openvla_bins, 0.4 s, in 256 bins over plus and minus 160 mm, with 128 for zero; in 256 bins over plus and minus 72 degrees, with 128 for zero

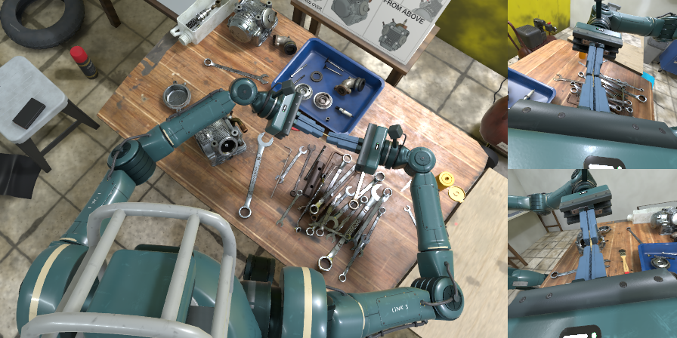R 192 -75 965, -93 -29 23, 35 -89 29, 1. L 156 -92 959, 87 42 24, -35 89 -29, 1. Base. Camera 1098, 2 -31 -95

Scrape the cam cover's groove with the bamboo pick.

128 128 128 128 128 128 0 128 128 128 128 128 128 0 130 130 125
